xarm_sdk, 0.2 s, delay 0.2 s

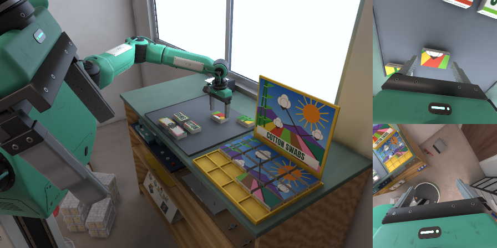R 408 -297 520, 35 19 -92, 30 -95 -8, 110. L 485 647 49, 0 0 -100, -70 72 0, 90. Base. Camera 537 -505 673, -15 84 -51, 99 15 -5
right.set_servo_cartesian([408.1, -297.1, 520.4, -174.9, -22.7, 15.8])
right.set_gripper_position(850)
left.set_servo_cartesian([485.4, 646.5, 49.4, -180.0, 0.1, -135.9])
left.set_gripper_position(698)
base.move(0.0, 0.0, 0.0)

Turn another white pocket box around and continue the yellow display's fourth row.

right.set_servo_cartesian([408.3, -296.8, 520.4, -174.8, -22.7, 15.8])
left.set_servo_cartesian([486.2, 646.1, 33.5, -180.2, 0.2, -135.9])
left.set_gripper_position(665)
